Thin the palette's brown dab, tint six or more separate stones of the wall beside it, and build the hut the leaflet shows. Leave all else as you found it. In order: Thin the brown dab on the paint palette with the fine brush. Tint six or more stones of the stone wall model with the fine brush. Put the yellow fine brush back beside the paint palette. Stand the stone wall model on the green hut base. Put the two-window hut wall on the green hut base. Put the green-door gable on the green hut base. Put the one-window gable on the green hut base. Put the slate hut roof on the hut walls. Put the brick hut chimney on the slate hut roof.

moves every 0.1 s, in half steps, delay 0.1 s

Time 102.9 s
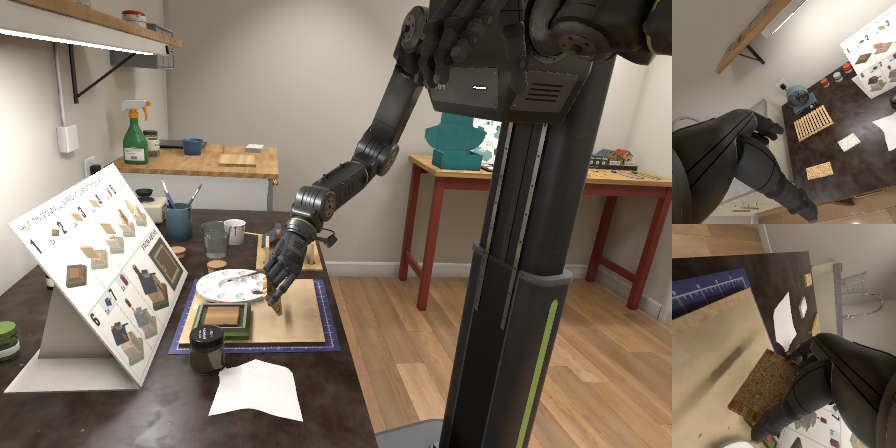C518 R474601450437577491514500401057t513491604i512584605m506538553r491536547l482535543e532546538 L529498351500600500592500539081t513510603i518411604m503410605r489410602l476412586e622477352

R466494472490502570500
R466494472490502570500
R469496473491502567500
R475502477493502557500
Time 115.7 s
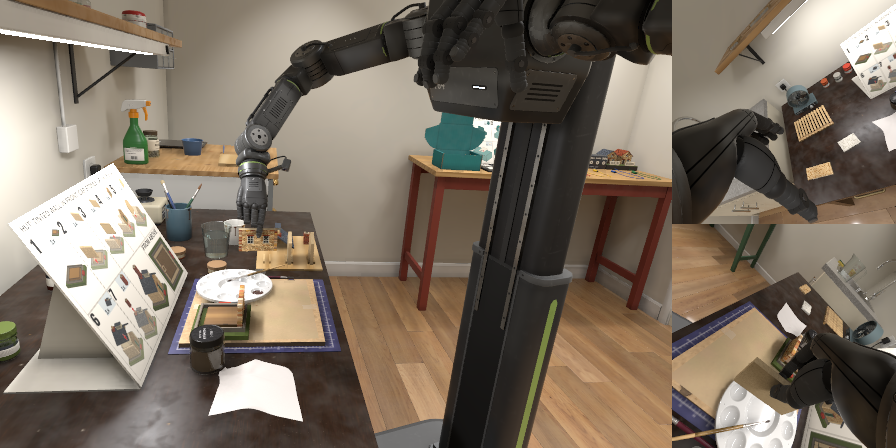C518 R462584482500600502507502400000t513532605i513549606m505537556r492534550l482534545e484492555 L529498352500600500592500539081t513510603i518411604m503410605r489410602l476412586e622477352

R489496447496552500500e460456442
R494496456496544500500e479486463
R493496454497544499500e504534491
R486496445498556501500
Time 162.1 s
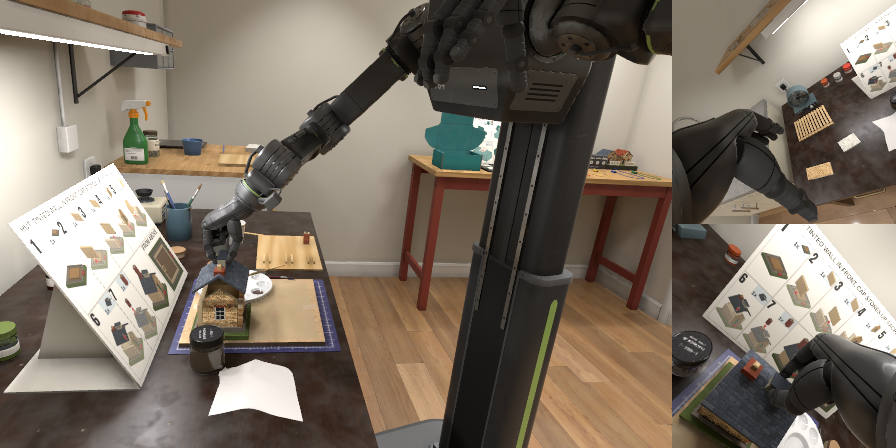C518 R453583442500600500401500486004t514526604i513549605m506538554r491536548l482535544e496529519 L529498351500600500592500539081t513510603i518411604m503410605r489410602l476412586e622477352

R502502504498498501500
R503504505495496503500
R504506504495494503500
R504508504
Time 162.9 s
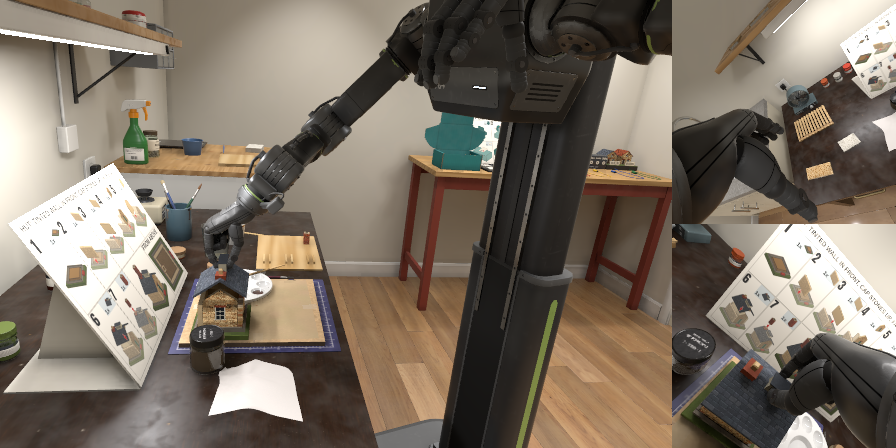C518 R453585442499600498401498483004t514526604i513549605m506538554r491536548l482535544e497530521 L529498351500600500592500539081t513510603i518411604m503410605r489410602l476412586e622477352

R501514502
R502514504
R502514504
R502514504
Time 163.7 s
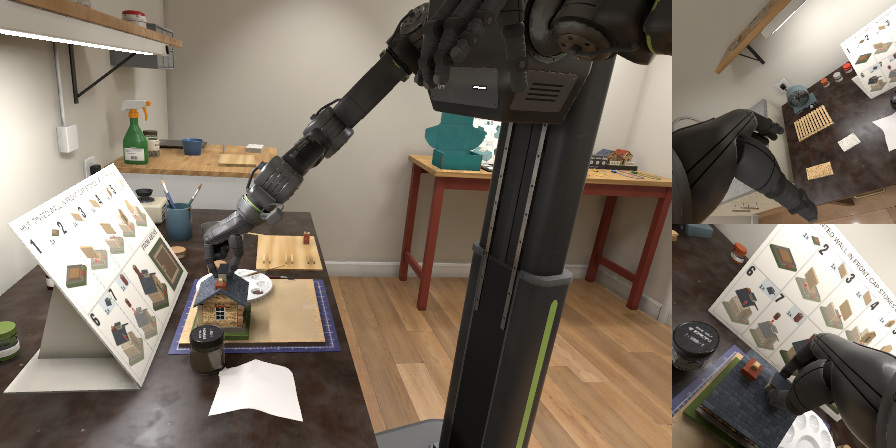C518 R453590442499600498401498483004t514526604i513549605m506538554r491536548l482535544e498531519 L529498351500600500592500539081t513510603i518411604m503410605r489410602l476412586e622477352

hold
R502498504t500507498i501493498
hold
hold
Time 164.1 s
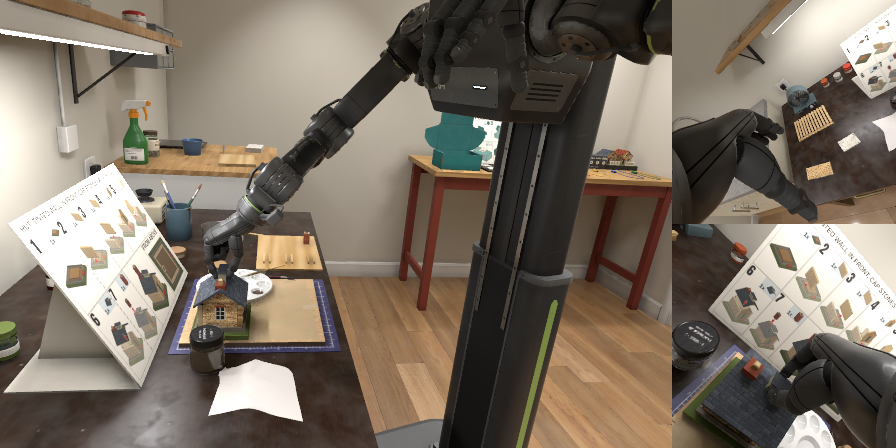C518 R453590442498600498401498483004t513527604i513549605m506538554r491536548l482535544e498531519 L529498351500600500592500539081t513510603i518411604m503410605r489410602l476412586e622477352

hold
hold
hold
Rt500504499i501496499
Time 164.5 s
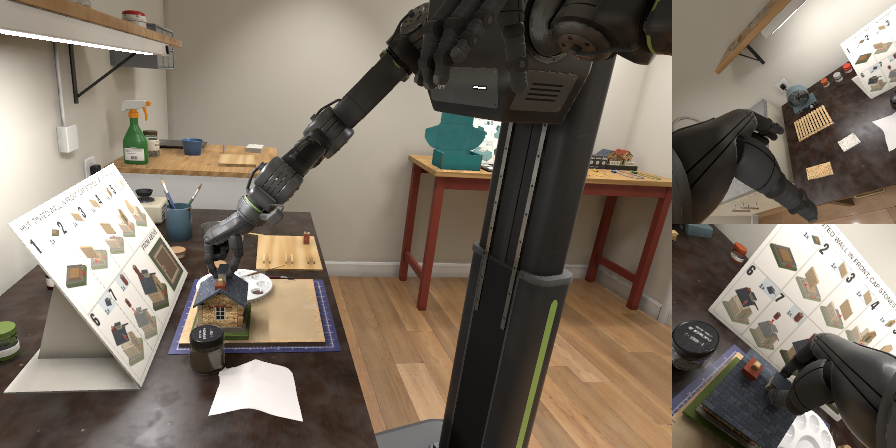C518 R453590442499600498401498483004t513527604i513549605m506538554r491536548l482535544e498531519 L529498351500600500592500539081t513510603i518411604m503410605r489410602l476412586e622477352

Rt500501500i500499500
Rt500499500i500501500
Rt500498500i500501500
Rt500498500i500502500
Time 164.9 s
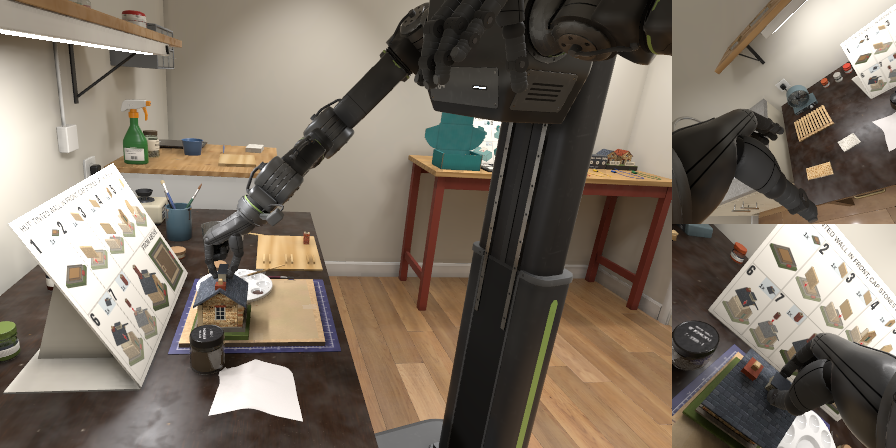C518 R453590442499600498401498483006t513525604i513551606m506538554r491536548l482535544e498531519 L529498351500600500592500539081t513510603i518411604m503410605r489410602l476412586e622477352

Rt500497500i499503500
Rt500494500i499508499m500499502r500500502l500499502
Rt500496500m500499504r500500503l500499503
Ri500505500m500500504r500500503l500500503
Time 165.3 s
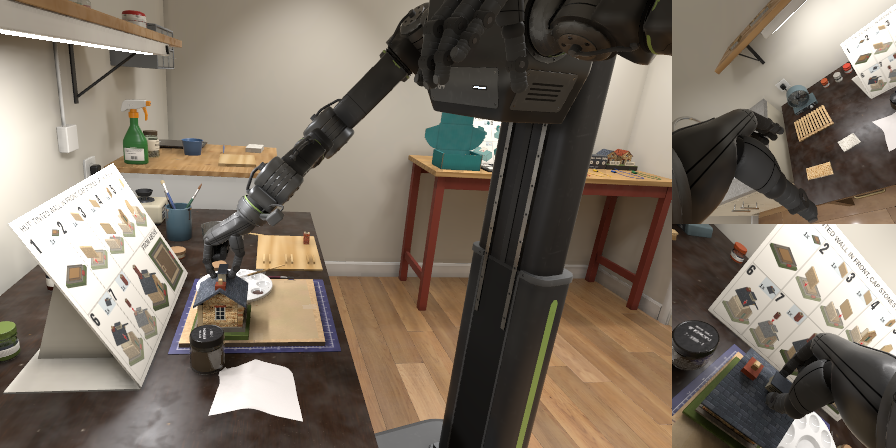C518 R453590442499600498401498483014t513520604i512557605m506537556r491535550l482534545e498531519 L529498351500600500592500539081t513510603i518411604m503410605r489410602l476412586e622477352

Rm499500504r500500503l500499503
Rm499501503
Rm500500502l501499502
Rm500500502r500500501l501499502
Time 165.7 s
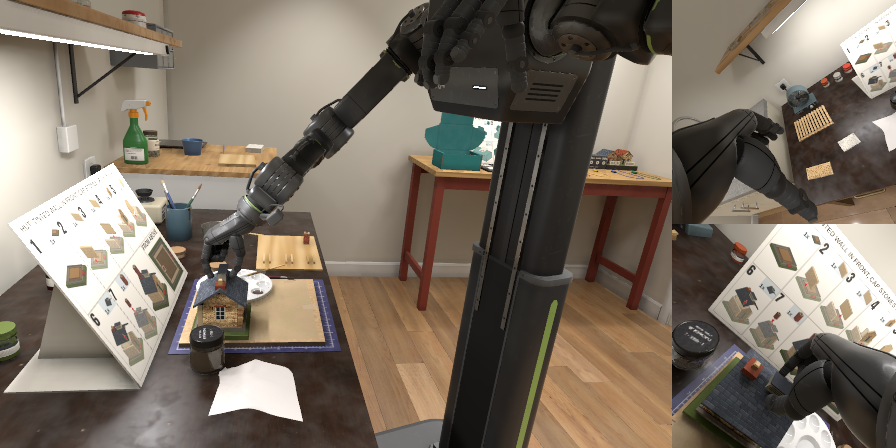C518 R453590442499600498401498483016t513520604i513560606m505537560r491535553l482533548e498531519 L529498351500600500592500539081t513510603i518411604m503410605r489410602l476412586e622477352

Rr500500501l500500501
Rl500500501
Rm500500501r500499501
hold
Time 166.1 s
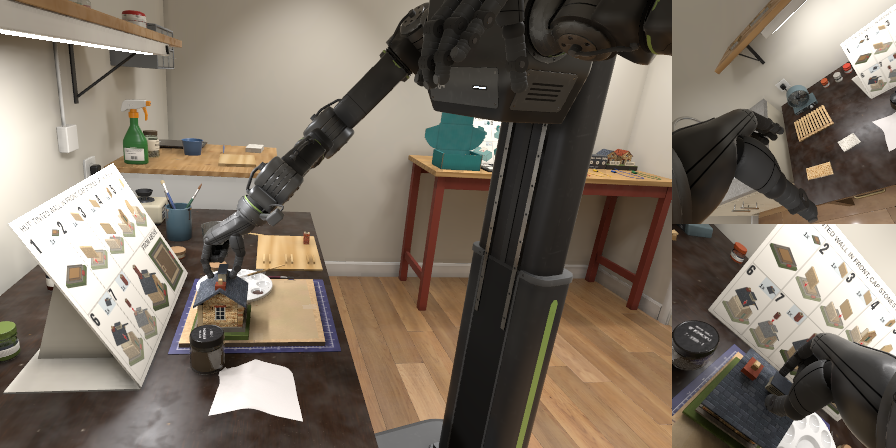C518 R453590442499600498401498483015t513520604i513560606m505537562r491535554l482533550e498531519 L529498351500600500592500539081t513510603i518411604m503410605r489410602l476412586e622477352

R501490502
R501474502r500499501
R504458512t500499500i500501500
R510448533
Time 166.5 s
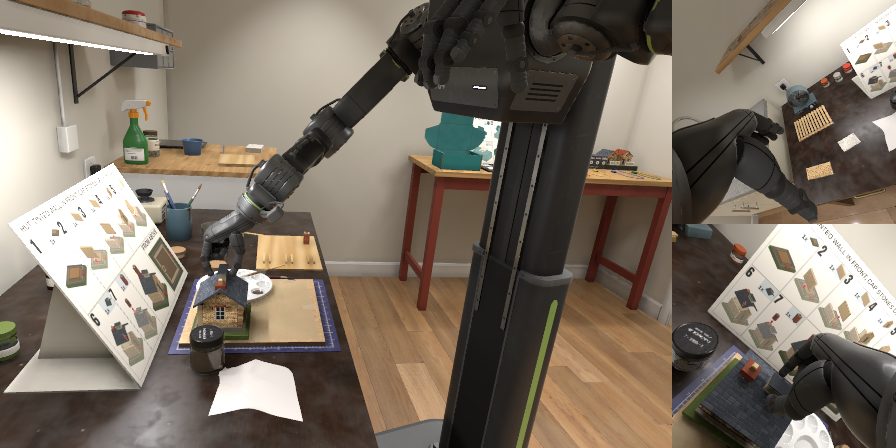C518 R453587442498600498401498483016t513520604i513560606m505537562r491534555l482533550e498531520 L529498351500600500592500539081t513510603i518411604m503410605r489410602l476412586e622477352

R520454566
R531468605
R539484639e519478636
R544494659e526466650
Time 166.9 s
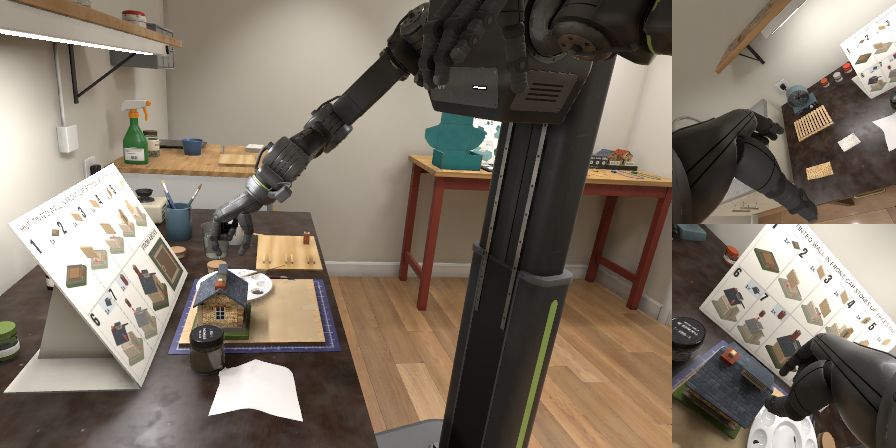C518 R457581456498600498401498483017t513519604i513561606m505537562r491534556l482533550e499529535 L529498351500600500592500539081t513510603i518411604m503410605r489410602l476412586e622477352

R548498666e533452654
R549500668501500497500
R549500668
R549498668
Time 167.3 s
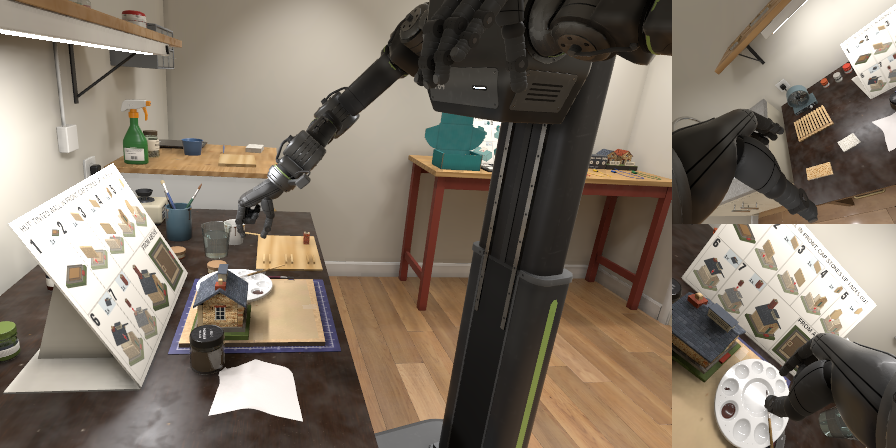C518 R464581482498600497401498484017t513519604i513561606m505537562r491534556l482533550e504521559 L529498352500600500592500539081t513510603i518411604m503410605r489410602l476412586e622477352

R549498668504502498500
R552498669
R549500668
R551500667
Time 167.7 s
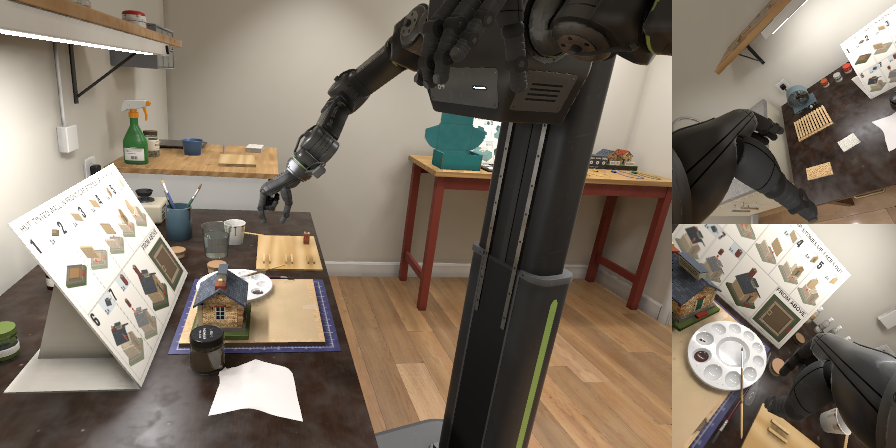C518 R470581505499600499401498485017t513519604i513561606m505537562r491534556l482533550e510509575 L529498352500600500592500539081t513510603i518411604m503410605r489410602l476412586e622477352

R549498668
R550498665
R550498665501500497500
R551500667
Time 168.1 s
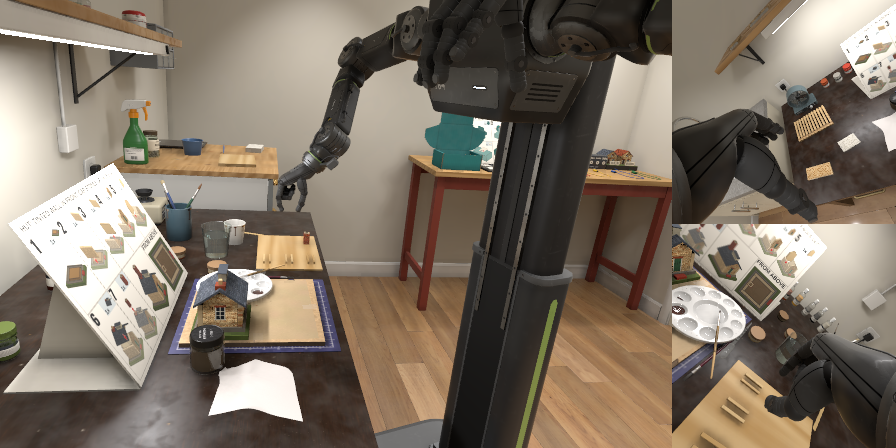C518 R478581534498600499401498485017t513519604i513561606m505537562r491534556l482533550e516482587 L529498352500600500592500539081t513510603i518411604m503410605r489410602l476412586e622477352

R547504660
R543518644503500496500
R535536614
R525560577
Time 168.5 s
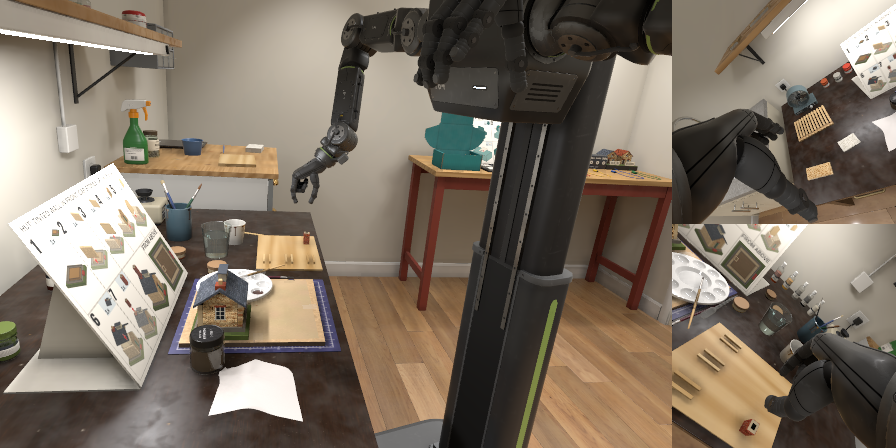C518 R485584557500600499401499485017t513519604i513561606m505537562r491534556l482533550e516471588 L529498352500600500592500539081t513510603i518411604m503410605r489410602l476412586e622477352

R515578544
R508590521
R504588507
R503576501
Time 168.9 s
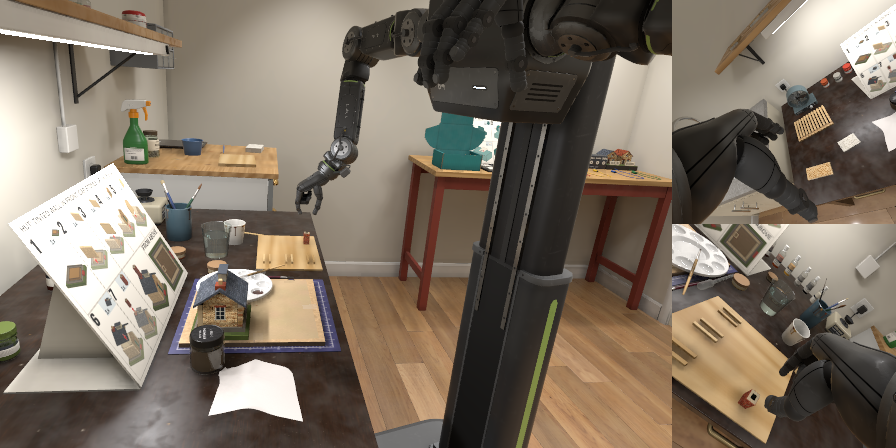C518 R486597563500600499401500485017t513519604i513561606m505537562r491534556l482533550e518482588 L529498352500600500592500539081t513510603i518411604m503410605r489410602l476412586e622477352

R502556499
R502532499
hold
hold
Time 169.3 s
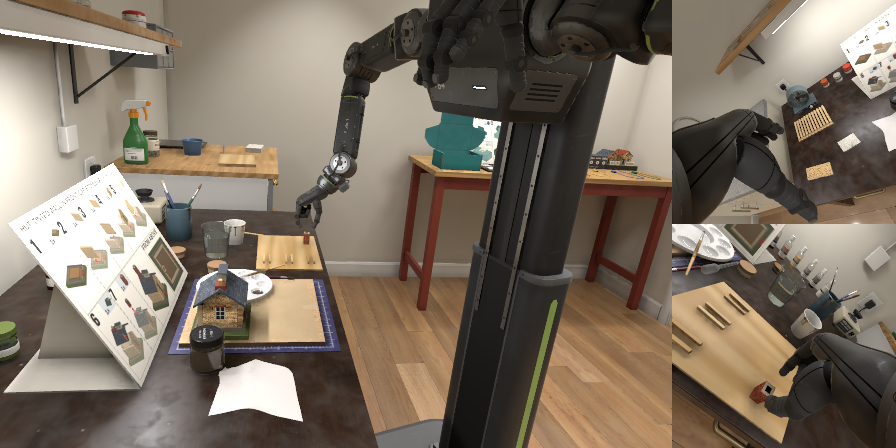C518 R486604563500600500401500485017t513519604i513561606m505537562r491534556l482533550e519489587 L529498352500600500592500539081t513510603i518411604m503410605r489410602l476412586e622477352

hold
hold
R503514501
R502528499501502502500
